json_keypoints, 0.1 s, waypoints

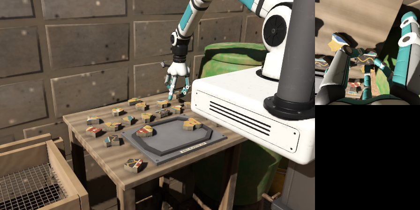R 686 -177 54, 0 0 -100, -64 -77 0, 36, tips 0 -25 147, 104 -34 136, 15 20 147, -16 22 147, -106 -35 135. Base. Camera -282 618 488, 76 -53 -37, -57 -82 1
{"arm": {"points": [684.9, -176.8, 174.3, 703.3, -155.9, 54.3, 667.8, -198.7, 54.3], "thumb": [0.0, -25.4, 146.9], "index": [104.2, -33.7, 136.2], "middle": [15.1, 20.1, 147.0], "ring": [-16.0, 21.7, 146.6], "little": [-105.9, -34.7, 135.2]}, "base": [0.0, 0.0, 0.000]}

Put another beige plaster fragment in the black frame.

{"arm": {"points": [607.5, -123.6, 186.7, 620.6, -108.6, 66.6, 595.0, -139.5, 66.7], "thumb": [0.0, -21.2, 145.5], "index": [102.2, -33.3, 137.6], "middle": [12.1, 17.3, 145.4], "ring": [-13.5, 19.0, 145.5], "little": [-106.3, -34.5, 134.8]}, "base": [-0.3, 0.2, 0.000]}
